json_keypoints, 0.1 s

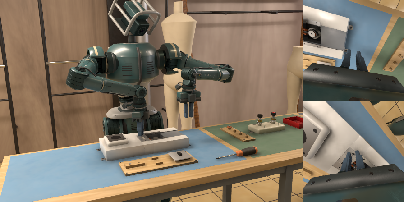R 302 -56 63, 0 0 -100, -82 58 0, 14. L 343 185 135, -1 -1 -100, -1 100 -1, 17. Base. Camera 1665 -469 556, -92 32 -23, 34 94 -3
{"right": {"points": [301.5, -57.1, 183.4, 315.5, -66.2, 63.3, 287.8, -46.7, 63.4]}, "left": {"points": [343.6, 186.8, 255.3, 342.4, 203.7, 135.1, 342.8, 166.9, 135.5]}, "base": [0.0, 0.0, 0.000]}

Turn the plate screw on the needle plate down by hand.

{"right": {"points": [301.4, -57.0, 183.7, 311.1, -59.3, 63.7, 292.0, -53.5, 63.7]}, "left": {"points": [343.6, 186.7, 255.4, 342.4, 203.6, 135.2, 342.8, 166.8, 135.6]}, "base": [-0.1, -0.2, 0.000]}
